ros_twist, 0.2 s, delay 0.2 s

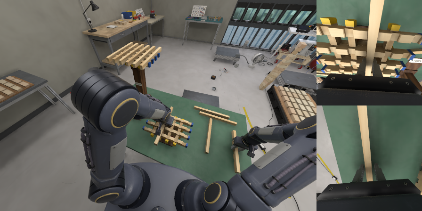R 395 -462 24, 0 1 -100, 16 99 1, 30. L 412 43 169, 30 -6 -95, 21 98 0, 17. Base. Camera 49 13 771, 64 13 -76, 20 -98 0

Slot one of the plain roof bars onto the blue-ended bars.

right_twist: {linear: {x: 0.003, y: 0.000, z: 0.004}, angular: {x: 0.00, y: 0.00, z: 0.00}}
right_gripper: {position: 0.000}
left_twist: {linear: {x: -0.002, y: 0.001, z: -0.004}, angular: {x: 0.00, y: 0.01, z: 0.00}}
left_gripper: {position: 0.030}
cmd_vel: {linear: {x: 0.000, y: 0.000}, angular: {z: 0.00}}
